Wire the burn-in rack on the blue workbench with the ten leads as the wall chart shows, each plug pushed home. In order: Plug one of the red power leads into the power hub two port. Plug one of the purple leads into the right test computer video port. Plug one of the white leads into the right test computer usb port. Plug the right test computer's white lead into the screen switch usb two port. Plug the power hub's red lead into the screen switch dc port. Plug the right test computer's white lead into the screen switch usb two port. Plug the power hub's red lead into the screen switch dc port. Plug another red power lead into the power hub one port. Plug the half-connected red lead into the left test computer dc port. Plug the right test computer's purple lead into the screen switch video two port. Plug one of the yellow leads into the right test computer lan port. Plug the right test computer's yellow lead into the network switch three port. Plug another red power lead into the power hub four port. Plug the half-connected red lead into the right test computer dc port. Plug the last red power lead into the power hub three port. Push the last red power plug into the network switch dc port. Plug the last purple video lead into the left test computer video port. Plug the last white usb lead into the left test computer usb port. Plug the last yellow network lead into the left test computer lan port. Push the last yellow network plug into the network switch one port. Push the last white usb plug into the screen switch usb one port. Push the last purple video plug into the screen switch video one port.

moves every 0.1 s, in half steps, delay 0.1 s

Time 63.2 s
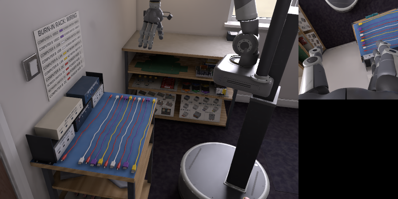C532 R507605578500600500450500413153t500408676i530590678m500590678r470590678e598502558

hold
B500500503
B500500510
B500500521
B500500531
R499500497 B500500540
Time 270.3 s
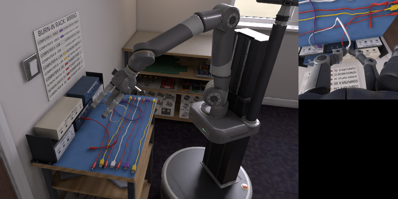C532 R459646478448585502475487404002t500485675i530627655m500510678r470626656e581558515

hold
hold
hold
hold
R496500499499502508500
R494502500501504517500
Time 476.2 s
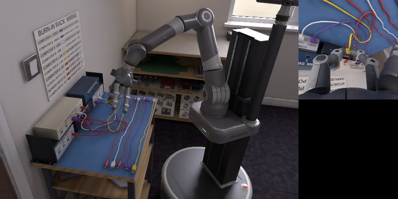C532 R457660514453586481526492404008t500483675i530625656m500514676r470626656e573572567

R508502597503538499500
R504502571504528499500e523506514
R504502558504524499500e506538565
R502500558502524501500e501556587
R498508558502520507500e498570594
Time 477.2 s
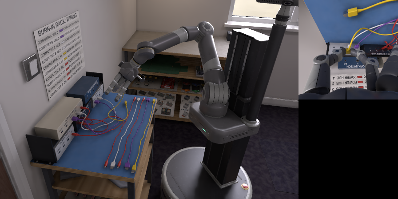C532 R454667547437577501492494401008t500483675i530625656m500514676r470626656e580603601

R464556526507500517500e481550525
R465550510505500510500e469528511
R470542503504500506500
R477534501505500504500
R487518500
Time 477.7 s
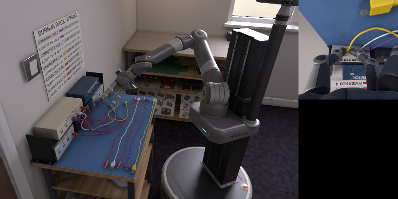C532 R445679552430571504492498400008t500483675i530625656m500514676r470626656e573611605

R496506499
hold
hold
hold
R489500501502500501500
R478500501504500499500
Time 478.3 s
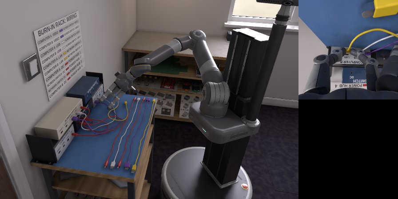C532 R444680552429570505492499400008t500483675i530625656m500514676r470626656e571612604

R475502500504500499500
R479502499
R482500504
R482500503
R482500503
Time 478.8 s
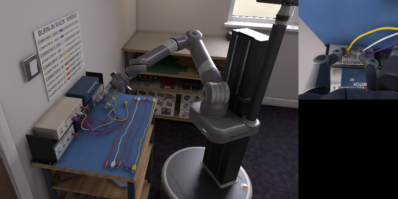C532 R438680552430571506492501400008t500483675i530625656m500514676r470626656e566611603

R480502504
R476504503
R473504504e481512500
R478506503
hold
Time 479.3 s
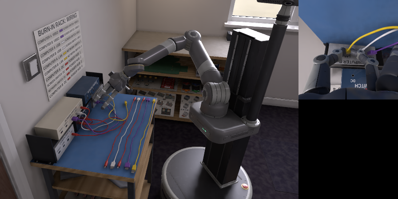C532 R436680553430571506492500400007t500483674i530625656m500514676r470626656e564612603

hold
R489504501
R496502501
R500502500
R504500499
R505500497
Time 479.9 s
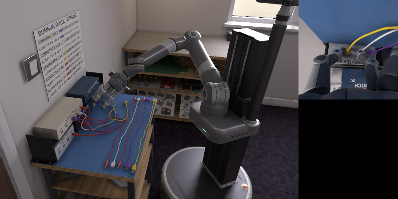C532 R436680553429571506492501400008t500483675i530625656m500514676r470626656e565612603

hold
hold
Rt500522490m500468483
Rt500504499m500494498
Rt500499500m500501500
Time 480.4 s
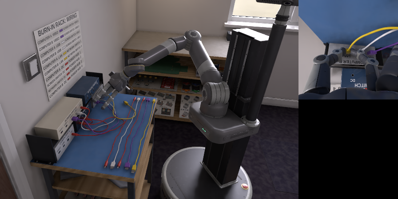C532 R436680553429571506492501400008t500482675i530625656m500514677r470626656e565612603

Rt500498500m500502500
Rt500499499
hold
R505496497
R516482497
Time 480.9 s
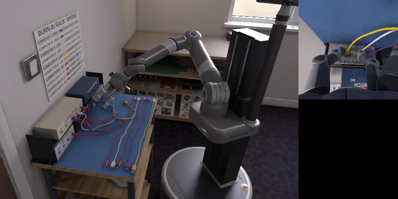C532 R437680552429571506492501400013t500480675i530625656m500516677r470626656e566611603

R531466496
R549454493e549476497
R562448491499500496500m500502500e555470493
R566440490499504483500t500499501m500503501r500499501e546454482
R562438491497508470500e525446470
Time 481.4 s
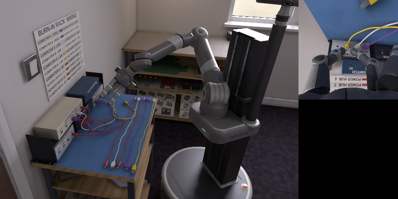C532 R449669551431572507491501400014t500480675i530625656m500517677r470626656e578603601

R547444490494510462500t500498501m500502501
R535452490494508462500
R526464492496506469500m500501500
R516478495496504480500
R507490498497502489500
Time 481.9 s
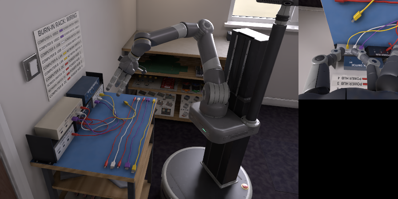C532 R461657549456589507485500401018t500478676i530625656m500519678r470625656e577593593

hold
hold
hold
R486512491499498510500t500501500i500499501m500498500r500499501
R472528482495496522500t500504499i500496503m500494498r500496503
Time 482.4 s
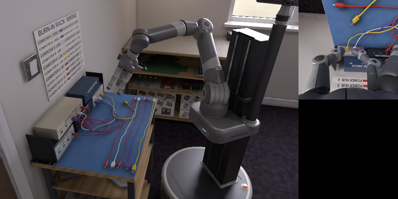C532 R461656548458590507484500401019t500478676i530625656m500520678r470625656e576593593

R460542474491494533500t500502499i500499501m500497499r500499501
R454550468489494539500t500500501i500501499m500501500r500501499e494562542
R453550472491494533500t500499501m500503501e482560536
R453548482494496525500
R458544492496498518500
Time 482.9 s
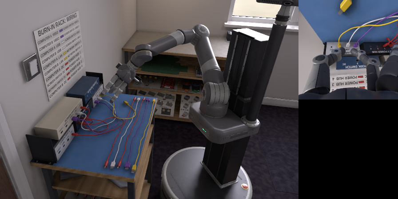C532 R449668541435576499490489401016t500479676i530625657m500518677r470624657e572606601

R465538499
R472532501499500504500
R480532504499500504500
R486526504
R491520501
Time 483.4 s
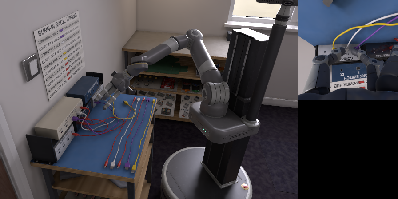C532 R440678541430571497491487401016t500479676i530625657m500519678r470625657e566612603

R496512499
hold
hold
hold
Rt500505500m500497501
Rm500496501
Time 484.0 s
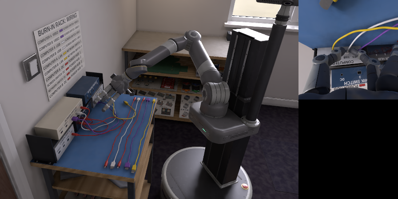C532 R440680541430571497491487401015t500480676i530625657m500518678r470625657e565612603

Rt500506500m500495500
Rt500506500m500494500
Rt500506500m500494500
R500500500t500501500m500494500
Rt500506497i500499501m500491496r500499501
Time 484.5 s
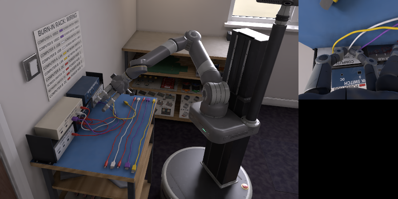C532 R440680541430571497491487401002t500486677i530625657m500511679r470625657e565612603

R495502503t500516493i500493506m500477488r500494505
R490502505t500519491m500473485r500493506
R487502506t500515494i500492506m500479490r500492506
R483502507t500510496i500492506m500485494r500492506
R479502508t500506498i500492506m500491497r500492506
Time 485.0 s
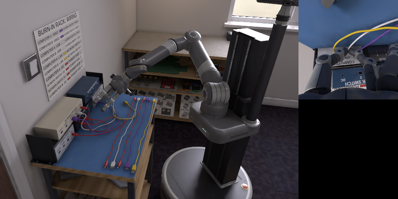C532 R439681542430571497491487401000t500488675i530614665m500510678r470614665e564613603

R477502507t500505498i500497502m500492497r500497503
R477502507t500506498i500501499r500501499
Ri500503497m500490496r500503498
Rt500507498i500503498m500488496
R478502503501500503500m500487496
Rt500508497m500486495
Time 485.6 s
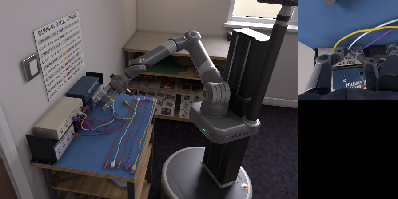C532 R439681543430572497491487401000t500489675i530615665m500511678r470615665e564613603

R480502504t500509497m500485494
R488502504i500499501m500484494e497510503
R497500503t500510496m500483493r500499500e503508505
R497502501t500511496i500498501m500481492
Rt500512495i500498501m500480491r500498501
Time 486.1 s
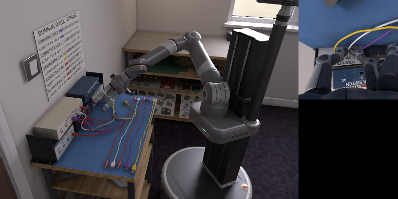C532 R439680543430571497491487401000t500489675i530615665m500511678r470614665e565613603

R496502501
Rt500513494i500499501m500478490r500498501
Rr500499501
Rt500508496i500502498m500485493r500502499
Rt500499499i500508494m500497498r500508494
Rt500492500i500512491m500506500r500511491
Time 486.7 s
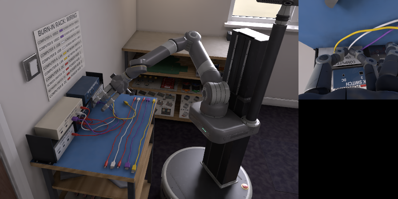C532 R439681543430571497491487401000t500488675i530615665m500511678r470615665e565613604

Rt500491501m500507500r500510492
Rt500491502i500505496m500507501
Rt500493502
Rt500494501m500501500
R502498501
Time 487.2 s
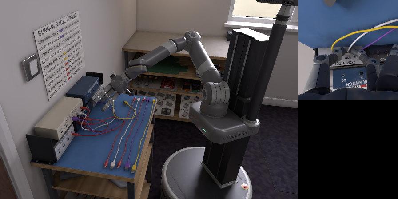C532 R439681543429571497491487401015t500480676i530625657m500518678r470625656e565613603

R513486500m500499500
R526472498
R544458494t500499500
R558452490501500496500t500502500
R563442489505502485500t500503500e542452480
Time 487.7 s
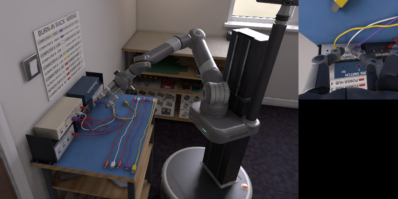C532 R448672542430571498491488401017t500477676i530625657m500518678r470625657e574607603

R556436489507504473500e521442467
R541440490508504465500
R527448490509504461500
R516460490507504466500
R511472493504504476500
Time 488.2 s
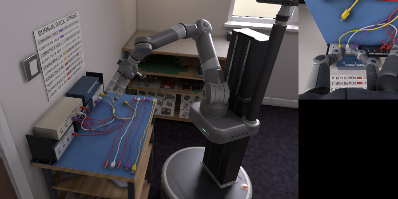C532 R459658539453588505485498401015t500480676i530625657m500517678r470625657e573591591

R507486498503504486500
hold
hold
hold
Rm500501500
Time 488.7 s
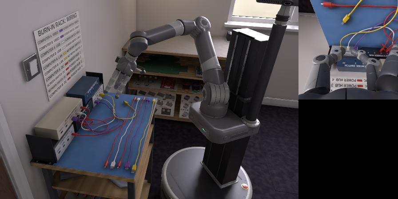C532 R460656539458591507484500401014t500480676i530625657m500517678r470625657e571589588

Rt500490504m500510504
Rt500466508m500534507
Rt500447505m500557503
Rt500442497m500560496
Rt500458494m500541493
Rt500474493
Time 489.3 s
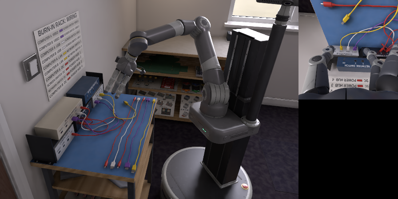C532 R460656539458591507484500401140t500421681i530625657m500584681r470625657e571589588

Rt500486495
hold
Rt500500498m500497499
R500502500498502499500t500510499m500489499
R501504503497506497500t500511500m500489500
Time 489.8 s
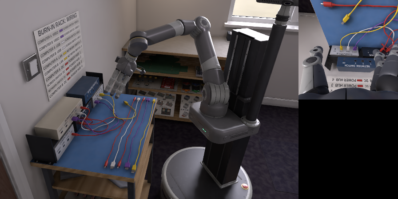C532 R460656539459591507484500401153t500411676i530625657m500587678r470625657e571589588

R501506503497510495500t500511500m500489500
R501506503498510493500t500508500m500488500
R503508503496512492500t500507500m500489500
R504510508496514492500t500506500m500489500
R502510507494516492500t500506499m500488500
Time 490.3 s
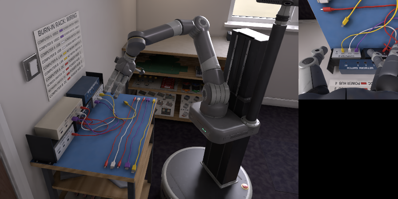C532 R461658540464593508474498404120t500425677i530625657m500568678r470625657e569588586

R502512507495518490500t500507499m500488500
R504514508493518489500t500508499m500488500
R504514508493518489500t500509500m500488500
R504514508493520489500t500509500m500488496e485508501
R504514508492520491500t500509500m500488490
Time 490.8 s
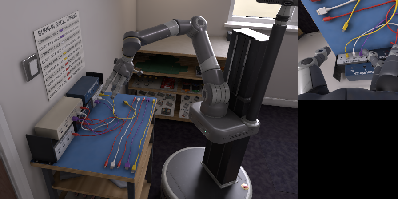C532 R462662542476597507455496411088t500437676i530625657m500548677r470625657e564588585

R505514510490518491500t500510500m500487483
R503514509490518491500t500510500m500489486
R503514509490520491500t500510499m500490492
R503514509490520491500t500511493m500490498
R503514509490520492500t500512487m500494499
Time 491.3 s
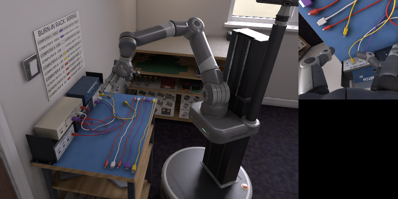C532 R463666545485599503440493420058t500449675i530625657m500531660r470625657e562591586

R504516508490518492500t500512484m500495500
R505514510490518492500t500512488m500495500
R503516509489518494500t500509493
R504520508491514495500t500507498
R503524505495508496500t500505500e495520515
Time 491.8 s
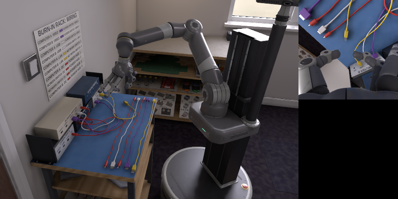C532 R464671547492599494426490434030t500469657i530625657m500522660r470625657e561594589

R501524503498504499500t500505501
R500522500t500503500m500498499r500499501
R501518498t500506498i500497502m500492496r500496504
R500516500t500501500i500499500m500499500r500499500
R500512500t500504499i500499501m500495498r500498502
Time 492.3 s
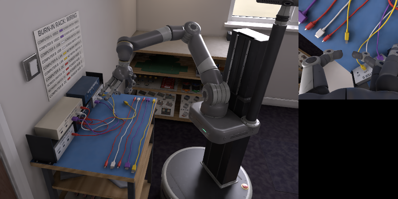C532 R464676547492599494425490435020t500475657i530622660m500517658r470623658e560597592

R500508500t500501501i500503497m500504502r500502498
R500504500i500505496
Ri500505496
Rr500503497
Ri500503497r500505496
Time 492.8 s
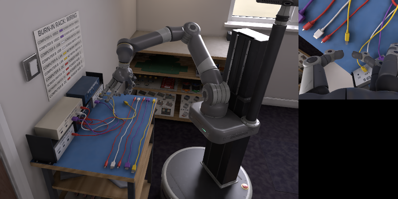C532 R464678548492599494425490435022t500476658i530623659m500521660r470621660e560598592

hold
Rm500501500r500503497
hold
hold
R513514487498502499500
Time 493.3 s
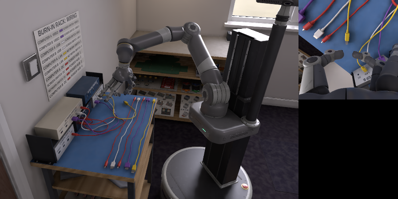C532 R464678548492599494425490435023t500476658i530625657m500522660r470625656e560598592

R523528474
R527534469500502500500r500499501
R526536473500504500500e501510509
R516536484e497514509
R506532494e495514509
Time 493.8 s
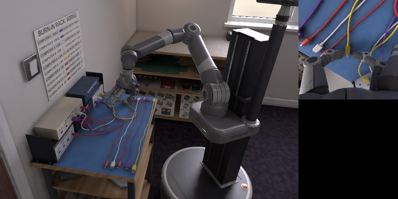C532 R470688541492599493423489437023t500476658i530625657m500522660r470625657e560600594

R501518498e496510505
Rt500500501
hold
Rt500499502
Rt500502502m500496500
Rt500503501m500495500
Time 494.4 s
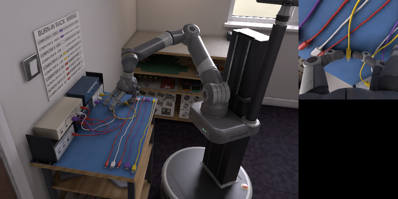C532 R471689541492599493423490437021t500477656i530625657m500521660r470625657e560601594

Rt500503501
R499506497t500503501m500495500
Rt500503501m500495500
Rt500503501m500495500
Rt500498501m500495500
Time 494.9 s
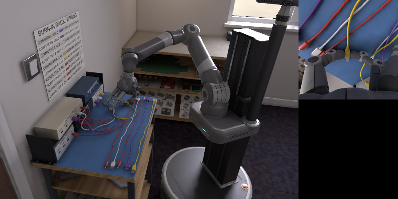C532 R471689541492599493423490437011t500480657i530625657m500513660r470625657e560601594

Rt500501500i500499501m500497498
Rt500505499i500494505m500491495r500495505
Rt500510496i500493506m500485491r500493506
Rt500511496i500492506m500485491r500493506
Ri500492506m500485491r500492506
